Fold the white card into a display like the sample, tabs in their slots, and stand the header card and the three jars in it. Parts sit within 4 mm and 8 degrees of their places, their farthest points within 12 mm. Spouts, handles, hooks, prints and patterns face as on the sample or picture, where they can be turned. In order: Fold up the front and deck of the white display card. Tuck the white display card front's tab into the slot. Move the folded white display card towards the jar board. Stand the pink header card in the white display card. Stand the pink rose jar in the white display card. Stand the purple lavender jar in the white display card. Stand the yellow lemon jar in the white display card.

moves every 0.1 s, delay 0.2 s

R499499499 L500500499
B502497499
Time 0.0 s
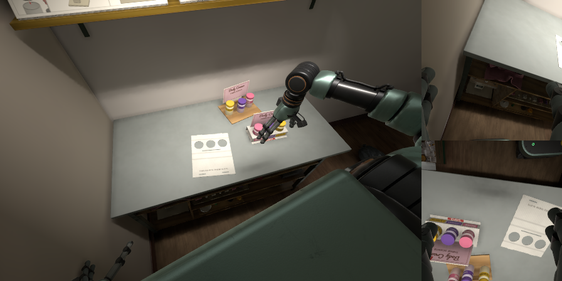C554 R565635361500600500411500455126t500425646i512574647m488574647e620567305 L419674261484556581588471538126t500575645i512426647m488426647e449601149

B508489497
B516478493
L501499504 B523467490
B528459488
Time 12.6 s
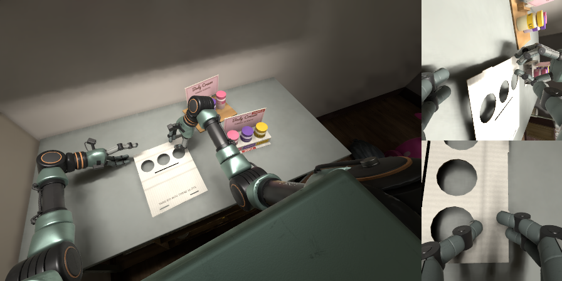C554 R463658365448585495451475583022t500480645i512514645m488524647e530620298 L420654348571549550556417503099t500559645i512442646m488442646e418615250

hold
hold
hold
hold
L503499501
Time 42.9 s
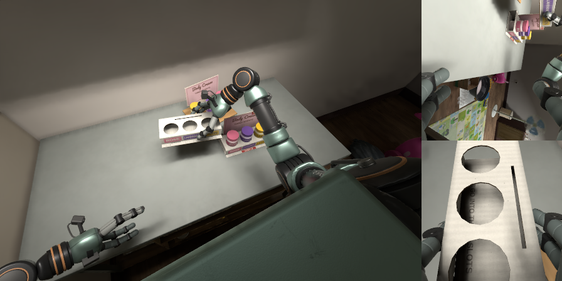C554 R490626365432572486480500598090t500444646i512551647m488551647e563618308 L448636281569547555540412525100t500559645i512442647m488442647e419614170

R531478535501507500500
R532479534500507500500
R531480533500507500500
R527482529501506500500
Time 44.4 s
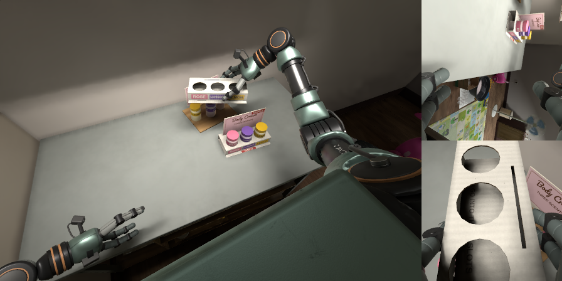C554 R515611395430572500501500600090t500444646i512551647m488551647e577599325 L448636280569547555540412525100t500559645i512442647m488442647e419614169

hold
hold
B499499503
B496495511
B491489522
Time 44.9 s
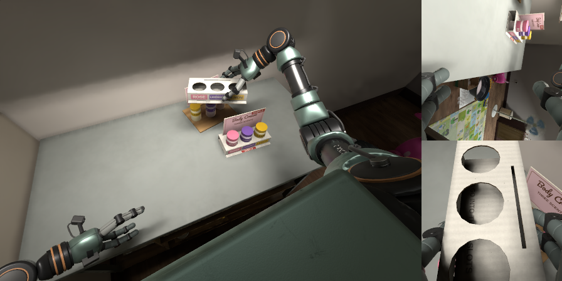C554 R515611395430572500501500600090t500444646i512551647m488551647e577599324 L448636280569547555540412525100t500559645i512442647m488442647e419614169

B486482534
B482477543
B478472553
B475468562
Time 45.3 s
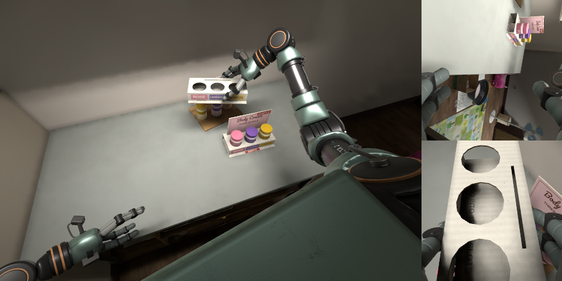C554 R515611395430572500501500600090t500444646i512551647m488551647e578599324 L448636280569547555540412525100t500559645i512442647m488442647e419614169

B474465568
B472462574
B471461577
B470460578
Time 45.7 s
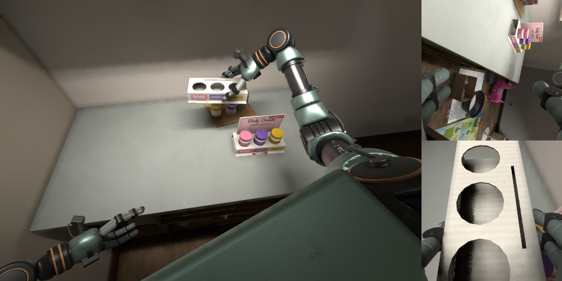C554 R515611395430572500501500600090t500444646i512551647m488551647e578599323 L448636280569547555540412524100t500559645i512442647m488442647e415614173

B470460578
B472462573
B474465568
B475467565
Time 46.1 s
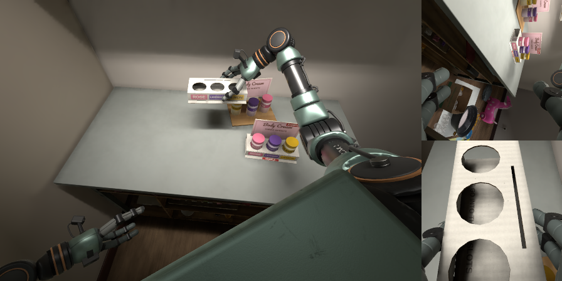C554 R515611396430572500501500600090t500444646i512551647m488551647e576599325 L448636281569547555540412524100t500559645i512442647m488442647e418614170

B478471556
B482476548
B486482537
B490487526
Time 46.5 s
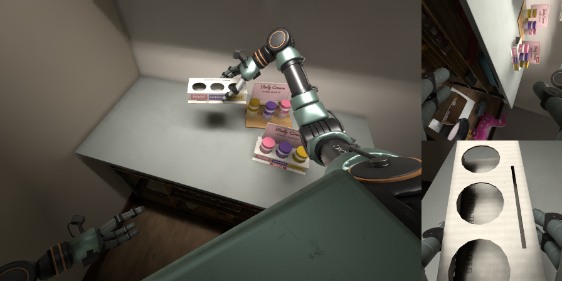C554 R515611396430572500501500600090t500444646i512551647m488551647e576599325 L448636281569547555540412525100t500559645i512442647m488442647e418614170

B494493514
L499500499
hold
hold
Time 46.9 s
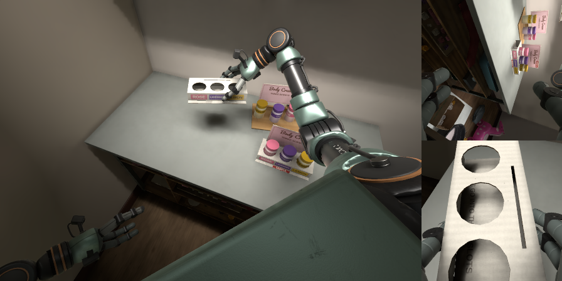C554 R515611395430572500501500600090t500444646i512551647m488551647e576599325 L448636281569547555540412525100t500559645i512442647m488442647e418614170

hold
hold
R501501498
R501506499
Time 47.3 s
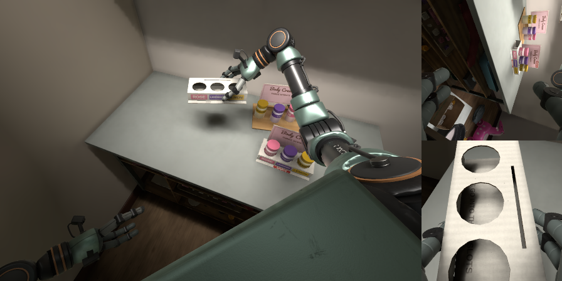C554 R515611395430572500501500600090t500444646i512551647m488551647e577599325 L448637280569547555540412525100t500559645i512442647m488442647e419614169

R501516499
R501525498
R501535498
R502542498
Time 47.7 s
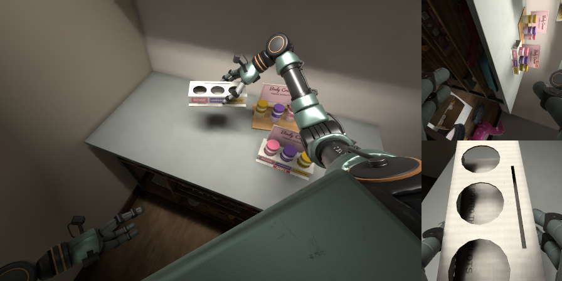C554 R515616395430572500501500600090t500444646i512551647m488551647e578600324 L448637280569547555540412525100t500559645i512442647m488442647e419614169

R503545498
R503548498
R502548498
R502546498501501499500
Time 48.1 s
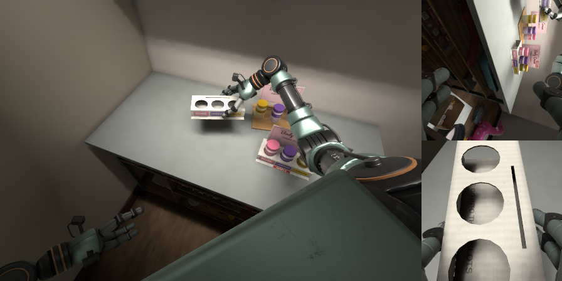C554 R516638395430572500500500600090t500444646i512551647m488551647e576606318 L448637280569547555540412525100t500559645i512442647m488442647e419614169

R502544497
R502538498
R502530499
R500521499
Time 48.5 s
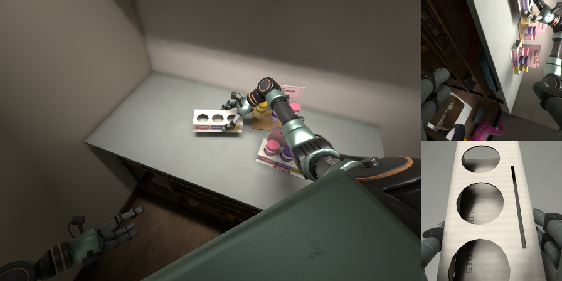C554 R517658394431572501501500600090t500444646i512551647m488551647e572610316 L448637280569547555540412525100t500559645i512442647m488442647e419614169

R500513499
R500507499
R500502499
hold
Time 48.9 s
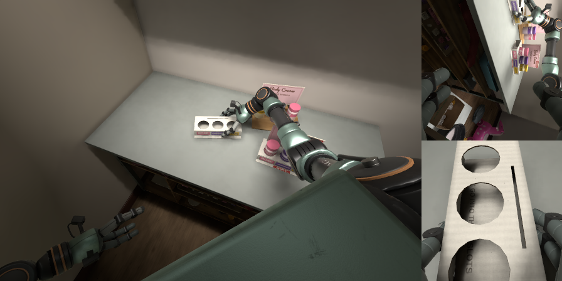C554 R517664394431572501501500600090t500444646i512551647m488551647e570611316 L448637280569547555540412525100t500559645i512442647m488442647e419614169

hold
Rt500505500i500496500m500496500
Rt500499500i500499500m500499500
Rt500498500i500501500m500501500
Rt500497500i500503500m500503500
Rt500497500i500504500m500504500
Rt500496500i500506500m500506500
Rt500498500
hold
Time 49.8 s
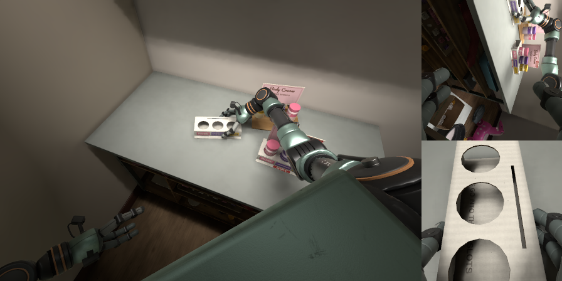C554 R517665394431572501501500600099t500440645i512556647m488555647e570611316 L448637280569547555540412525100t500559645i512442647m488442647e419614169

Rt500501500
hold
R500497499
R500493499
R501487499
R501481499
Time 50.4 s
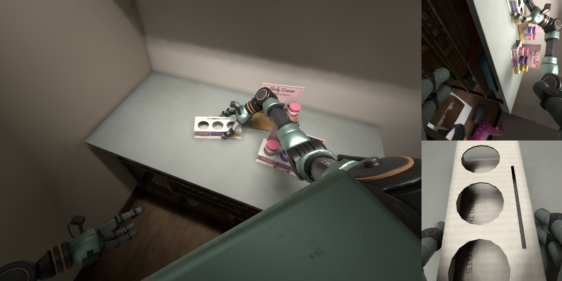C554 R517665394431572501501500600101t500440645i512558647m488558647e570611316 L448637280569547555540412525100t500559645i512442647m488442647e419614169

R501480499
R500484499
R499491499
hold
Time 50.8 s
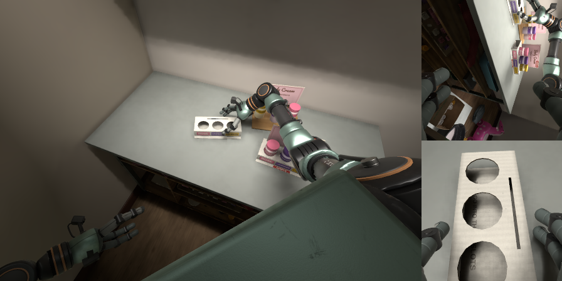C554 R517658394431572501501499600101t500440645i512558647m488558647e573610315 L448637280569547555540412525100t500559645i512442647m488442647e419614169

hold
hold
R501494499t500509500i500492500m500491500
R503489500t500513500i500488500m500488500
R511484502501501498500i500488500m500488500
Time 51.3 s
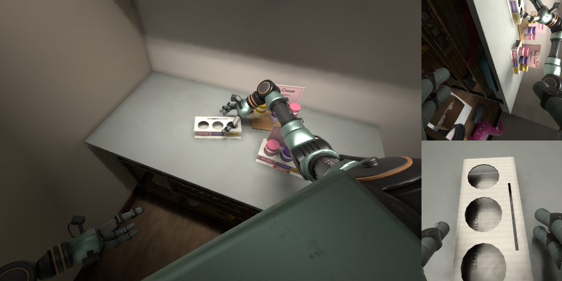C554 R517656394431572501501500600101t500440645i512558647m488558647e573610315 L448637280569547555540412525100t500559645i512442647m488442647e419614169

R519480505503502496500t500507500i500488500m500488500
R529479509504504494500t500504500i500488500m500488500
R538479513506506493500t500504500i500488500m500488500
R543479514507507492500t500506500i500488500m500488500
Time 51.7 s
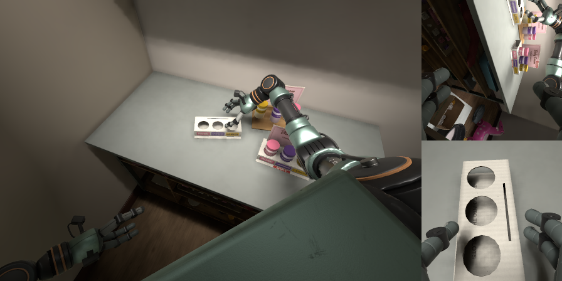C554 R523649396434575505504497600073t500453645i512544647m488543647e580607316 L448637280569547555540412525100t500559645i512442647m488442647e419614169

R543479514507508491500t500508500i500488500m500488500
R542479515507508491500t500512500i500488500m500488500
R541480515507507492500t500512500i500495500m500495500
R542479515507507491500t500512500i500495500m500495500
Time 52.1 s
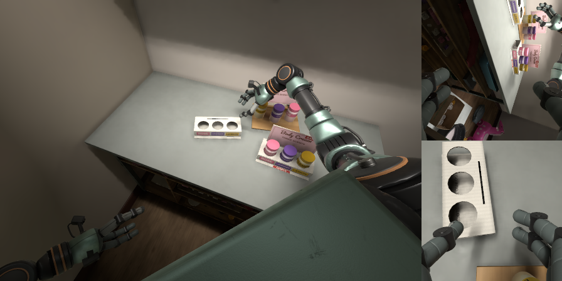C554 R540641402444581518512487598055t500459645i512531647m488531647e590602315 L448637280569547555540412525100t500559645i512442647m488442647e419614169

R542479514507507491500t500505500i500499500m500499500
R543479515507507491500t500502499i500495499m500495499
R542479515507507491500t500503500i500498500m500498500
R542479514507507491500t500502500m500499500
